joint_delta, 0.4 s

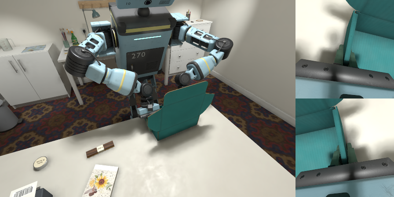R joints 116 26 -125 109 -133 59 -82, 516 -125 822, 48 0 -88, 7 -100 4, 15. L joints 103 30 -110 111 -140 73 -80, 504 115 824, 51 3 -86, 6 -100 0, 9. Torso joints 440. Base. Camera 953 -304 1391, -74 27 -62, 36 93 -2

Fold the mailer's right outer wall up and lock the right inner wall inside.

R519515507535496517510540 L498499499496498497500540 B500500500
